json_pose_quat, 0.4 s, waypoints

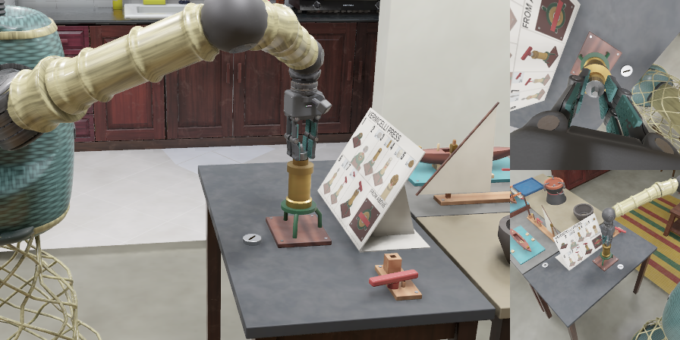R 726 -149 223, 0 0 -100, -100 -8 0, 28. Camera 78 -1743 791, 30 89 -34, 95 -31 2
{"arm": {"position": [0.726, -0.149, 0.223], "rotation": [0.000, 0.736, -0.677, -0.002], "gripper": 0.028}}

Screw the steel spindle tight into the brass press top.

{"arm": {"position": [0.726, -0.150, 0.223], "rotation": [0.000, 0.727, -0.686, -0.002], "gripper": 0.045}}
